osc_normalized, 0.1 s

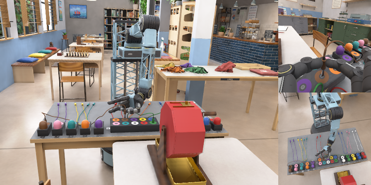R 803 -253 104, 70 -69 -17, -70 -72 4, 5, tips 0 -17 157, 30 103 173, 0 11 159, -30 98 175. Base. Camera 1984 -549 614, -91 29 -31, 30 95 4

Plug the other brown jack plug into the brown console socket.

[0.000, 0.000, -0.029, 0.000, 0.000, 0.000, 1.00, 0.000, -0.017, 0.012, 0.000, -0.020, 0.007, 0.000, 0.020, 0.027, 0.000, -0.022, 0.009, 0.000, 0.000, 0.000]
